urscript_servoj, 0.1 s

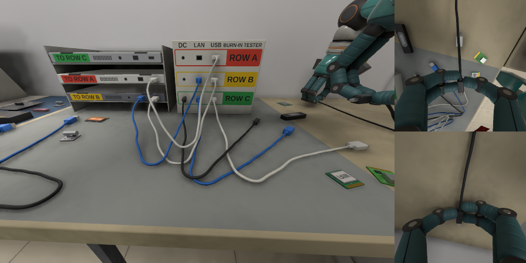R joints 90 65 -58 56 86 -84 -100, 643 -407 11, 7 3 -100, -36 93 1, 5, tips 0 -13 129, 12 10 129, -12 10 131. L joints 129 -4 -76 59 97 -92 100, 373 -240 90, 0 7 -100, -99 -16 -1, 4, tips 0 12 129, 12 -9 130, -12 -10 131. Torso joints 392. Base. Head 0 29. Camera 188 0 144, 88 0 -48, 0 -100 0
servoj([1.5660, 1.1296, -1.0165, 0.9843, 1.4938, -1.4678, -1.7426]) # right
rq_move(244) # right
set_thumb([0.000, -0.013, 0.129]) # right
set_index([0.012, 0.010, 0.129]) # right
set_middle([-0.012, 0.010, 0.131]) # right
servoj([2.2444, -0.0653, -1.3281, 1.0366, 1.6964, -1.6114, 1.7372]) # left
rq_move(246) # left
set_thumb([0.000, 0.012, 0.129]) # left
set_index([0.012, -0.009, 0.130]) # left
set_middle([-0.012, -0.010, 0.131]) # left
set_torso([0.392])
set_base([0.000, 0.000, 0.0000])
set_head([-0.0011, 0.4993])

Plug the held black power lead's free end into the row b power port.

servoj([1.5811, 1.1918, -1.0129, 1.0649, 1.5192, -1.5051, -1.7122]) # right
rq_move(255) # right
set_thumb([0.000, -0.004, 0.124]) # right
set_index([0.012, 0.004, 0.126]) # right
set_middle([-0.012, 0.002, 0.126]) # right
servoj([2.2656, -0.0728, -1.3109, 1.0198, 1.7035, -1.6289, 1.6900]) # left
rq_move(255) # left
set_thumb([0.000, 0.003, 0.123]) # left
set_index([0.012, -0.003, 0.127]) # left
set_middle([-0.012, -0.001, 0.127]) # left
set_base([0.000, 0.000, 0.0002])
